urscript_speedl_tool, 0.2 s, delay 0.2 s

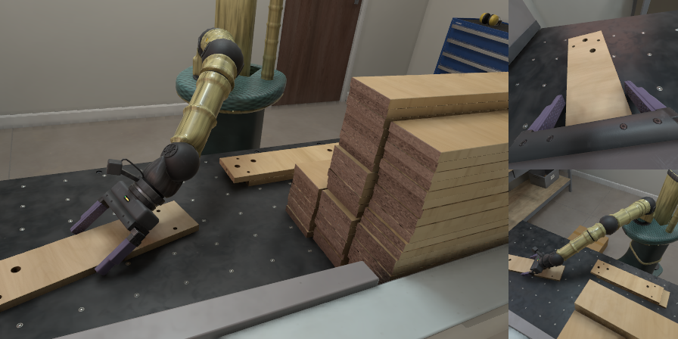R -243 524 559, -64 58 -51, -64 -2 77, 110. Camera 1402, 5 51 86, 99 -10 0

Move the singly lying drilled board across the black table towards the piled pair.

speedl(in_tool([0.000, 0.006, 0.000, 0.01, 0.00, 0.01]), a=5)
rq_move(49)
